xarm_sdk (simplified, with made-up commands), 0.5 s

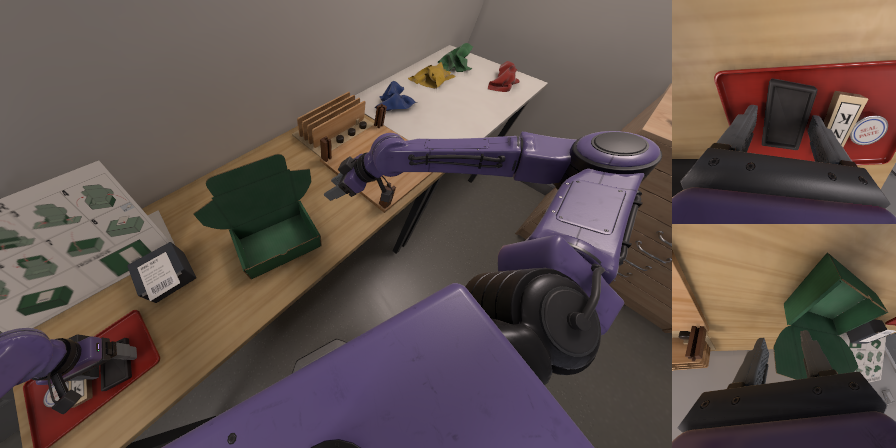R 519 -229 169, 45 45 -77, -68 73 3, 46. L 380 435 26, 0 0 -100, -3 100 0, 72. Base. Camera 112 -31 694, 48 -24 -84, -45 -89 0
right.set_servo_cartesian([518.6, -229.1, 168.5, 178.1, 39.6, -138.3])
right.set_gripper_position(420)
left.set_servo_cartesian([380.2, 435.0, 26.0, -180.0, 0.1, -178.3])
left.set_gripper_position(653)
base.move(0.0, 0.0, 0.0)

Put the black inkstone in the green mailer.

right.set_servo_cartesian([518.6, -229.0, 168.5, 178.1, 39.6, -138.3])
left.set_servo_cartesian([380.8, 434.8, 18.4, -179.8, 0.1, -178.5])
base.move(-0.1, 0.0, 0.0)
